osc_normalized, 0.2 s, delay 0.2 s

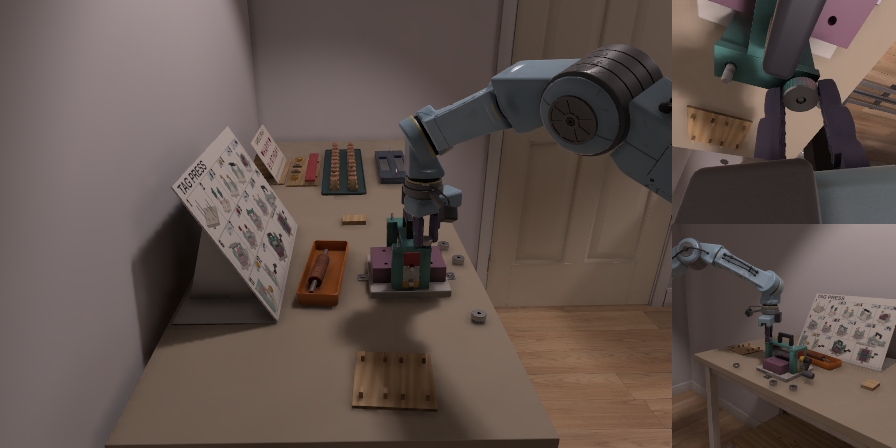R 729 11 123, -1 1 -100, -8 -100 -1, 24. Base. Camera 127 605 529, 76 -51 -41, -57 -82 -3

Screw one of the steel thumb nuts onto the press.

[0.021, -0.027, -0.001, -0.002, 0.008, -0.671, 1.00, 0.000, 0.000, 0.000]
